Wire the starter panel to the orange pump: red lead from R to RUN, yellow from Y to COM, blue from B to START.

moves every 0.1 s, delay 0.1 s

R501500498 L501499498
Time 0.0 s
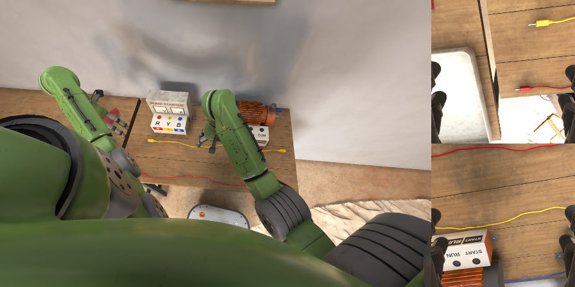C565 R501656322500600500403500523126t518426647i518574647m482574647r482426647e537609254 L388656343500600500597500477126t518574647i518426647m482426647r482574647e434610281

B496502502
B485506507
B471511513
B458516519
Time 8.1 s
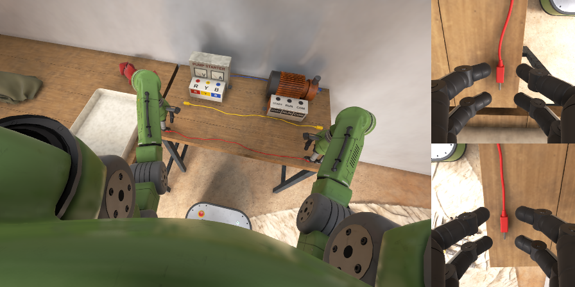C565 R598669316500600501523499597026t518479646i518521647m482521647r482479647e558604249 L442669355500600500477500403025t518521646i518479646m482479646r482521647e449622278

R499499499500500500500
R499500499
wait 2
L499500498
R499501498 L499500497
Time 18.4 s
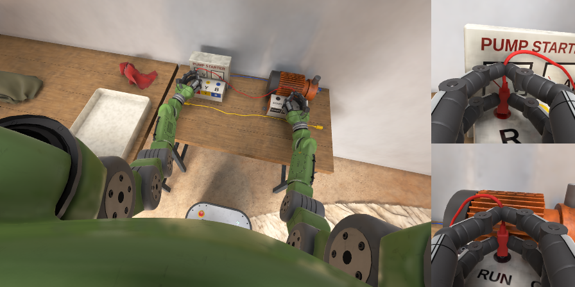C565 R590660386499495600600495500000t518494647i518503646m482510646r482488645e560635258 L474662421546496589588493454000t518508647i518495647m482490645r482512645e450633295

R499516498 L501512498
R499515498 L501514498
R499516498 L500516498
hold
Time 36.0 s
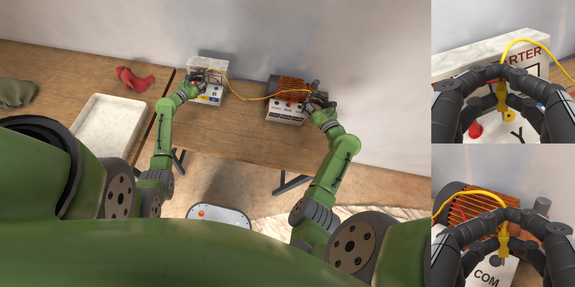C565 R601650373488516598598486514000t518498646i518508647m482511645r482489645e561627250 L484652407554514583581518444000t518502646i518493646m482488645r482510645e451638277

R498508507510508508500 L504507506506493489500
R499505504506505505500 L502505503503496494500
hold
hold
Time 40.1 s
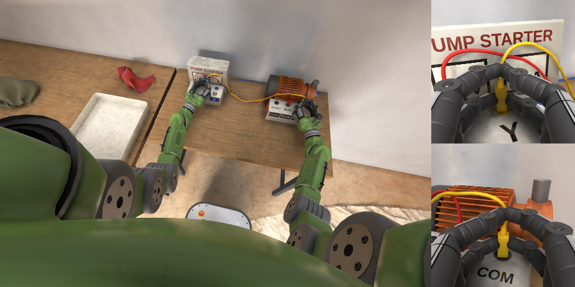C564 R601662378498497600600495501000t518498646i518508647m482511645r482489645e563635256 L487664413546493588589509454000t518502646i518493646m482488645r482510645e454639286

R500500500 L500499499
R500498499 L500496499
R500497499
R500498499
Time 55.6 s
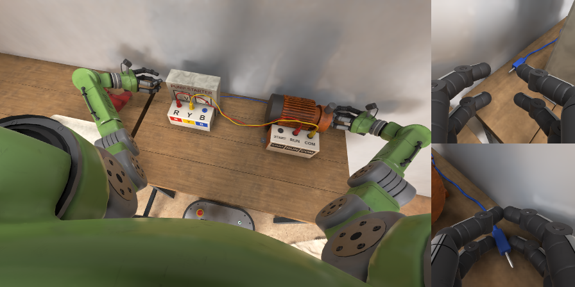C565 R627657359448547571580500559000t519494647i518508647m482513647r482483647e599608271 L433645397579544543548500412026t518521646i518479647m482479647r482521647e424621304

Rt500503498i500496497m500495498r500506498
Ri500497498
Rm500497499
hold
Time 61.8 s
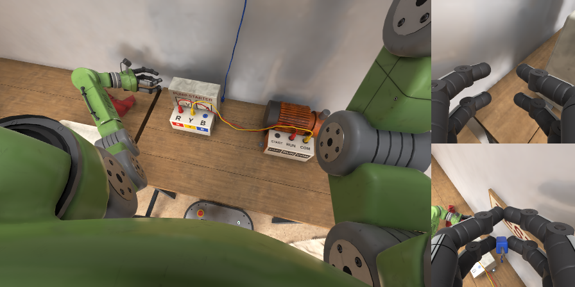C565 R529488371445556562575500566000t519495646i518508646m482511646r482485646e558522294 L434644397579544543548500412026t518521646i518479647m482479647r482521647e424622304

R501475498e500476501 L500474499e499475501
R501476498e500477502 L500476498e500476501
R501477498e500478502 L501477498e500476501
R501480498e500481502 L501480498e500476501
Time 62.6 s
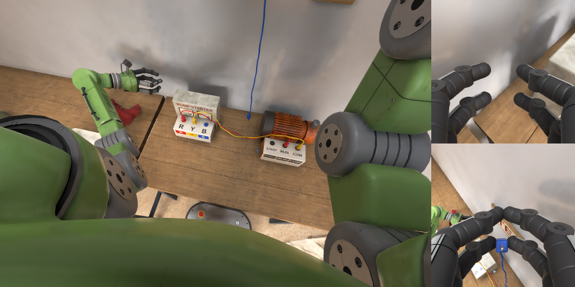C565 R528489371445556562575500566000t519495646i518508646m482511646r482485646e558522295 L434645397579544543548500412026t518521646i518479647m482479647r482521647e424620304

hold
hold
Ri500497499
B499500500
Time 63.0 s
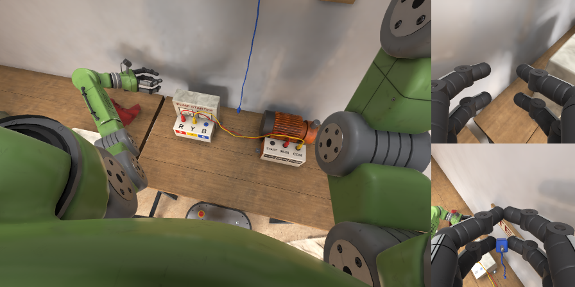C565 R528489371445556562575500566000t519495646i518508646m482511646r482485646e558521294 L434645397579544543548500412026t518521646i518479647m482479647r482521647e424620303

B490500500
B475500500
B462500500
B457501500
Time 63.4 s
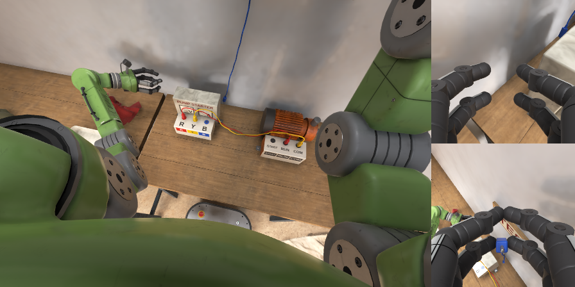C565 R528490371445556562575501566000t519495646i518508646m482511646r482485646e557521293 L433646395579544543548499412026t518521646i518479647m482479647r482521647e424620302

B463501500
B477500500
B487500500
B482500500
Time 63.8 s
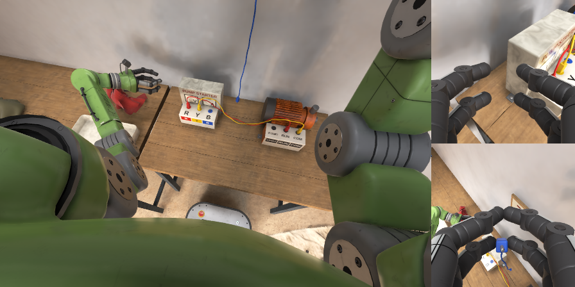C564 R528488370445555563575499566000t519495646i518508646m482511646r482485646e558522296 L433644397579543544548501412026t518521646i518479647m482479647r482521647e425621305

B469500500
B459500500
B459500500
B470500500
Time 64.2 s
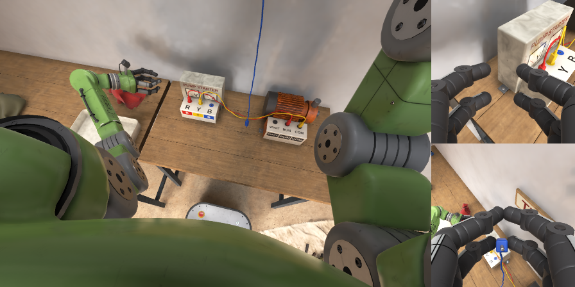C565 R527489368445556562575500566000t519495646i518508646m482511646r482485646e557521291 L432645393579544543548500412026t518521646i518479647m482479647r482521647e424621300

B485500500
B487501499
B475501499
B462500499
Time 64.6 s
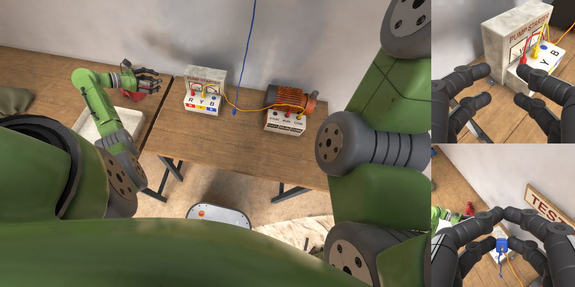C565 R528490371445556562575501566000t519495646i518508646m482511646r482485646e557521293 L433646396579544543548500412026t518521646i518479647m482479647r482521647e423621302

B457500500
B463500500
B478501499
hold
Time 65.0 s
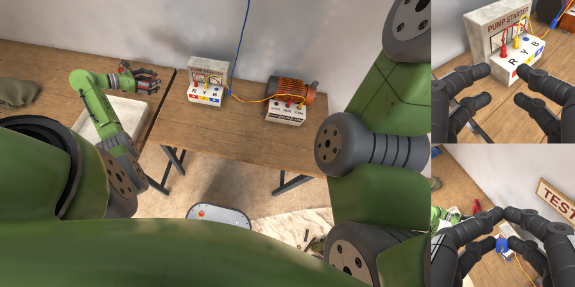C564 R528486368445555563575498566000t519495646i518508646m482511646r482485646e558521296 L433643396579543544548501412026t518521646i518479647m482479647r482521647e425622305

hold
hold
hold
hold
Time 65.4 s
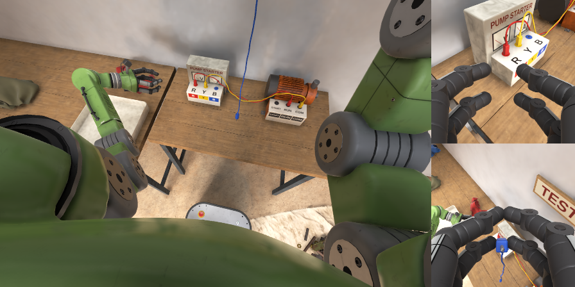C566 R528491371445557561575501566000t519495646i518508646m482511646r482485646e556521288 L433646394579545543548499412026t518521646i518479647m482479647r482521647e423620297

Rt500503499i500496498
hold
hold
Rt500502499
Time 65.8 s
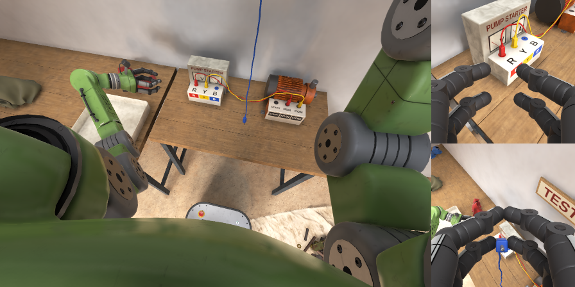C565 R528488369445555563575499566000t519495646i518508646m482511646r482485646e557521294 L433644396579544544548501412026t518521646i518479647m482479647r482521647e424621303

hold
B500500500
hold
hold
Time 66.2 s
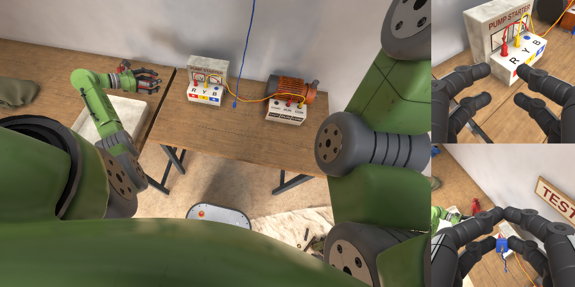C565 R528489369445556562575500566000t519495646i518508646m482511646r482485646e557521291 L433645395579544543548500412026t518521646i518479647m482479647r482521647e424621300

hold
hold
hold
R501501498
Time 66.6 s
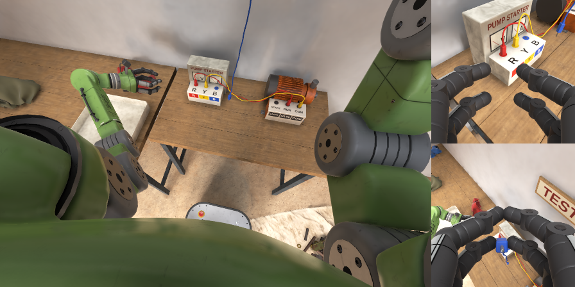C565 R528489370445556562575500566000t519495646i518508646m482511646r482485646e557521292 L433645395579544543548500412026t518521646i518479647m482479647r482521647e424621301

hold
hold
hold
hold
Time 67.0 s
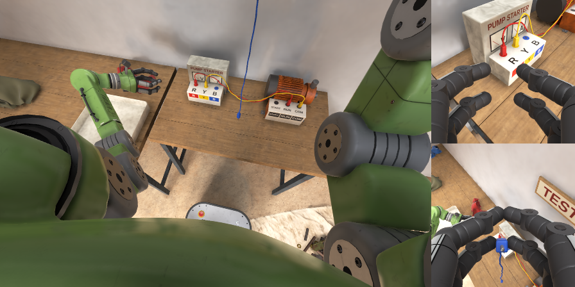C565 R528489369445556562575500566000t519495646i518508646m482511646r482485646e557521292 L433645395579544543548500412026t518521646i518479647m482479647r482521647e424621301

hold
Ri500497499
hold
hold
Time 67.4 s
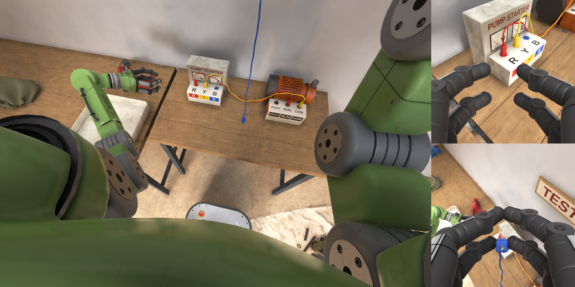C565 R528489369445556562575500566000t519495646i518508646m482511646r482485646e557521291 L433645395579544543548500412026t518521646i518479647m482479647r482521647e424621300

hold
hold
hold
hold
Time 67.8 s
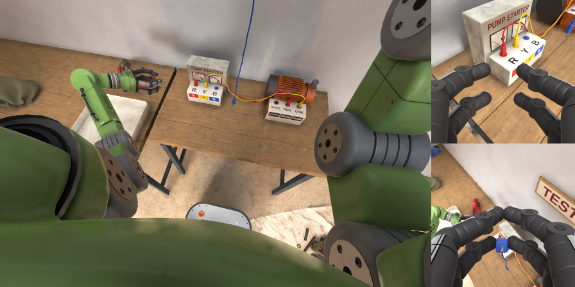C565 R528489369445556562575500566000t519495646i518508646m482511646r482485646e557521292 L433645395579544543548500412026t518521646i518479647m482479647r482521647e424621301

hold
hold
hold
hold
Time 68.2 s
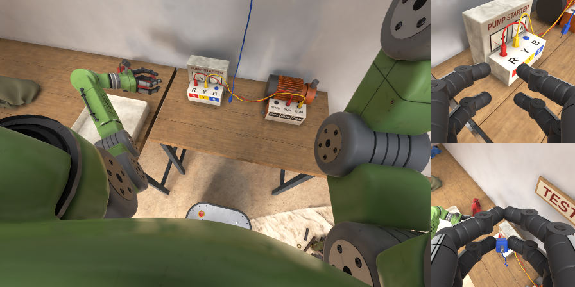C565 R528489369445556562575500566000t519495646i518508646m482511646r482485646e557521292 L433645395579544543548500412026t518521646i518479647m482479647r482521647e424621301

hold
hold
hold
hold
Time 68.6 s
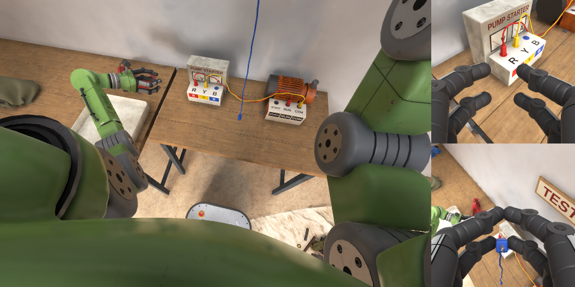C565 R528489369445556562575500566000t519495646i518508646m482511646r482485646e557521292 L433645395579544543548500412026t518521646i518479647m482479647r482521647e424621301

Rt500503499i500496499
hold
Ri500496498
R498501497
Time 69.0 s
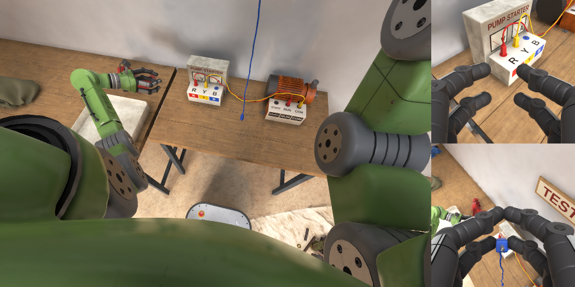C565 R528489369445556562575500566000t519495646i518508646m482511646r482485646e557521292 L433645395579544543548500412026t518521646i518479647m482479647r482521647e424621301

R484503498500498500500t500502499 L498500497500502503500
R467506498500496500500 L495500495499504507500
R454508499500494500500 L492499494499505509500
R449508499500493500500 L491500494499505510500
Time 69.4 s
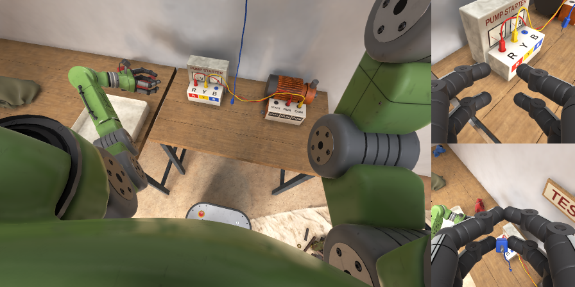C565 R519490370443556560573500569000t519495646i518508646m482511646r482485646e553522292 L431645394577549540545502411026t518521646i518479647m482479647r482521647e423620302

R448508499500493500500e474507513 L492500494498506510500
R449508499500493500500e474507513 L493500494498506510500e498489510
R449509499500493500500e474506511 L493499494499506510500
R449509499500493501500e474505509 L493501494498506510500e499494508
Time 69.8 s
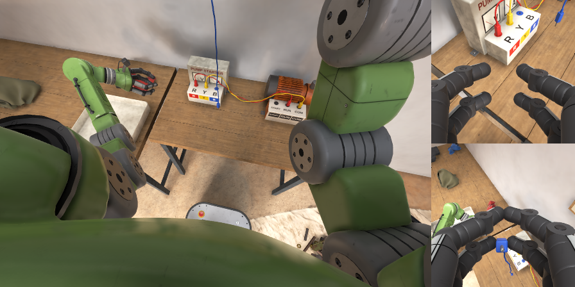C565 R497494371438556554565500576000t519495646i518508646m482511646r482485646e542525296 L428646392573560533537506407026t518521646i518479647m482479647r482521647e422617304

R449508498500494501500e475503509 L493499494498506510500e498491513
R449508498500494500500 L493500493498506510500e499491511
R450508498501493500500 L493498494499506511500
R451512498501493501500 L495500493499506511500
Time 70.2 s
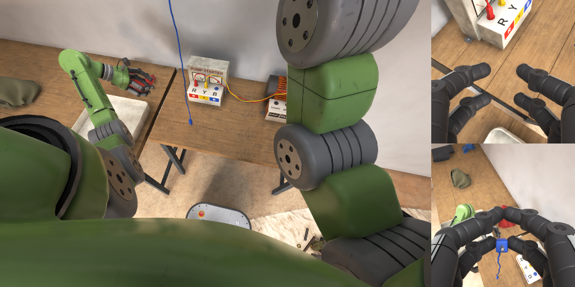C565 R474498371433557548558500581000t519495646i518508646m482511646r482485646e530526297 L424647390566571526528509404026t518521646i518479647m482479647r482521647e421615306

R459520497501493501500 L495500493498507512500
R472530495501494502500 L495499492497508514500
R499542492501496502500 L496499493498508514500
R523549490501498502500e515563510 L497500493498507512500e505496507
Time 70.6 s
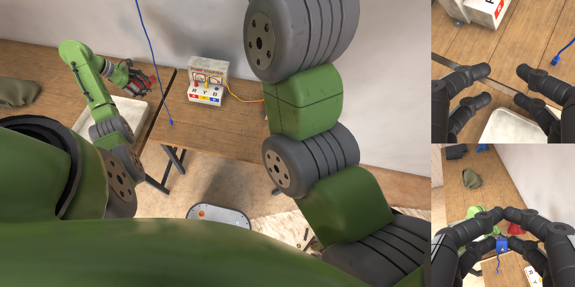C565 R459508371428555542550500586000t519495646i518508646m482511646r482485646e522532299 L421648388554583517516510402026t518521646i518479647m482479647r482521647e423613309

R539551488501498503500 L499500493498506510500e505495506
R545552488501499503500 L499499493498505509500e506495505
R546551487 L499498493499506509500
R545552487500499501500 L500500492499506509500
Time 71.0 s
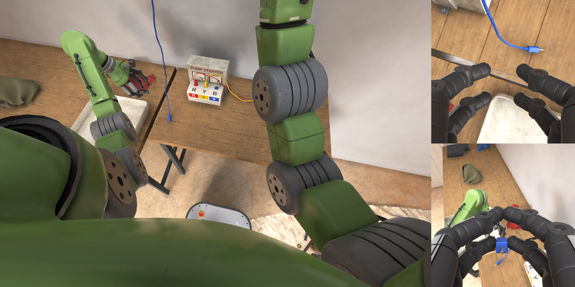C565 R474527366425551543550500587000t519495646i518508646m482511646r482485646e529558299 L419647386542590512506510401026t518521646i518479647m482479647r482521647e425610310

R545551488501499502500 L499499493499505510500
R546552489 L500500493498505510500
R546552489500500502500i500497499 L501499494498505509500
R546552489500500502500 L501500494499505509500
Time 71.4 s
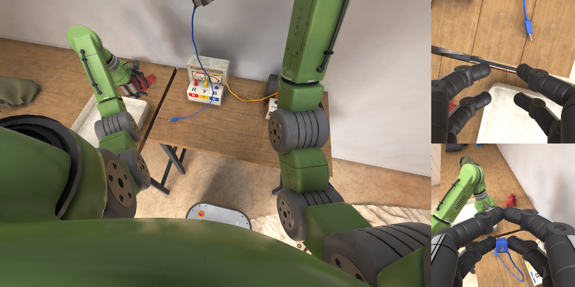C565 R492548362424548543549500587000t519495646i518508646m482511646r482485646e541581293 L418647384530595507497508400026t518521646i518479647m482479647r482521647e428610310

R546552488501499502500 L500500494499505509500e509497504
R544549488e525540480 L500500493499505508500e509495503
R530533492500500501500 L501499494499503506500e506496503
R513515496 Le503499504
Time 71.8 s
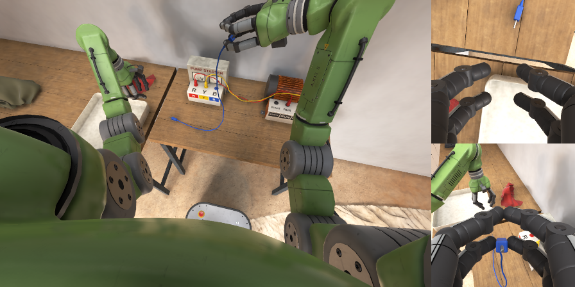C565 R509569358422545544549500587000t519495646i518508646m482511646r482485646e552600283 L417648382519598504489506401026t518521646i518479647m482479647r482521647e431610310

hold
hold
hold
hold
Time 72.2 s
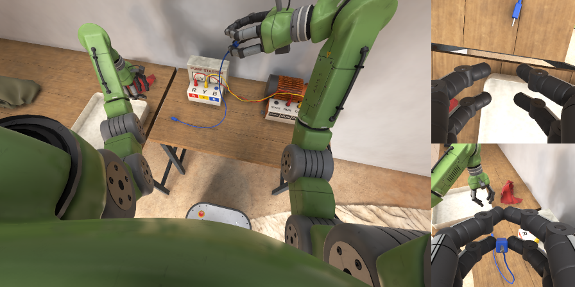C565 R510571358422545544549500587000t519495646i518508646m482511646r482485646e554603281 L418649382518598503488505401026t518521646i518479647m482479647r482521647e432610309

R502500498 L501498497
L501498496
hold
hold
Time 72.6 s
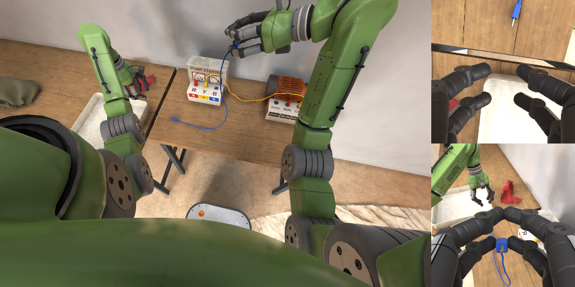C565 R510571358422545544549501587000t519495646i518508646m482511646r482485646e553603281 L418648382518598503489506401026t518521646i518479647m482479647r482521647e432610309

R501500498 L501499498
hold
hold
R518521494501500501500 L501499496500502503500
